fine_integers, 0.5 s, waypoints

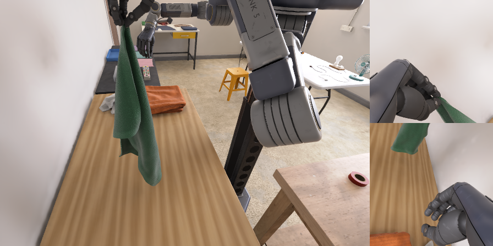R 413 -350 1192, 5 8 -100, 50 86 9, 13, tips 15 33 125, 21 61 126, 4 61 125, -12 62 121, -28 64 109. L 481 198 1443, 50 -18 -85, -80 29 -53, 0, tips 16 -39 124, 21 -49 125, 4 -46 125, -13 -47 122, -27 -49 109. Base. Camera 448 661 1507, -19 -76 -62, -98 22 4
41328,-34995,119247,8143,30067,1348,1347,1483,3266,12453,2068,6122,12577,389,6104,12528,-1242,6154,12136,-2780,6365,10944,48101,19824,144291,-15768,22507,-6380,0,1598,-3854,12369,2129,-4884,12512,403,-4608,12490,-1256,-4697,12189,-2712,-4902,10950,0,0,0

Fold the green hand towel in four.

41330,-35058,119198,8149,30070,1360,1369,1479,3275,12477,2147,6166,12569,390,6122,12536,-1242,6181,12133,-2777,6326,10908,49442,8664,144318,-16492,21356,-6512,12,1779,-6146,11367,1914,-3552,11905,480,-3968,12134,-1256,-4690,12189,-2703,-4899,10950,1,6,-1
